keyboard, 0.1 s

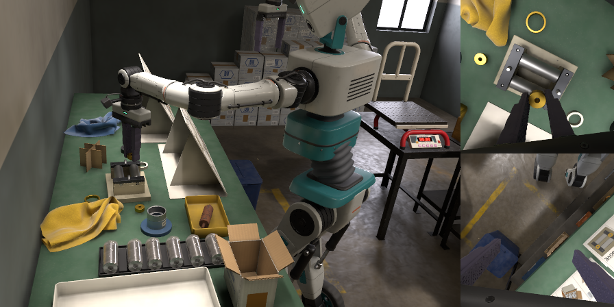R 188 372 1820, 0 100 0, -67 0 -74, 128. L -260 650 1296, 1 100 0, -79 1 62, 27. Base. Camera 769, 4 43 90, 100 -9 0

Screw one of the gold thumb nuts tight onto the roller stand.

L> a9 r2 w9 q6 x27
